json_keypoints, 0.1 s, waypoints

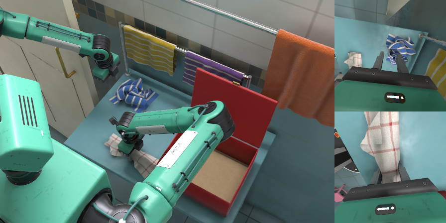R 440 32 16, -1 0 -100, 100 2 -1, 44. L 606 243 158, 9 0 -100, 100 0 9, 36. Base. Camera -87 -480 1328, 48 31 -82, 53 -85 -1
{"right": {"points": [440.6, 31.0, 136.1, 407.9, 31.1, 16.3, 471.9, 32.1, 15.9]}, "left": {"points": [595.6, 242.6, 277.4, 634.4, 242.8, 160.4, 578.5, 243.0, 155.3]}, "base": [0.0, 0.0, 0.000]}

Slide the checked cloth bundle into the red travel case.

{"right": {"points": [440.0, 31.4, 135.4, 408.7, 31.1, 15.5, 470.6, 32.0, 15.3]}, "left": {"points": [597.8, 242.9, 277.5, 634.5, 242.8, 159.8, 578.6, 243.0, 155.7]}, "base": [0.0, -0.8, 0.000]}
